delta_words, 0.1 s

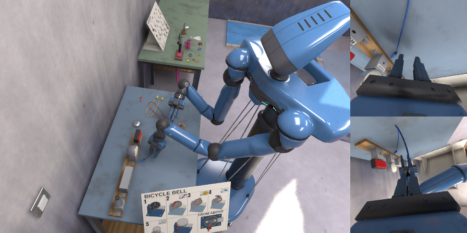R 58 1093 891, -31 49 -81, 93 0 -36, 10. L -38 1213 704, -20 94 -27, 83 2 -55, 29. Base. Camera 1281, 6 77 64, 100 -7 0

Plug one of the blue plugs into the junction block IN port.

R left 4 down 13 away 8 tipaway 2 cw 2 tipright 1 close 10 L left 1 down 2 away 16 tipnear 1 cw 2 B500500500
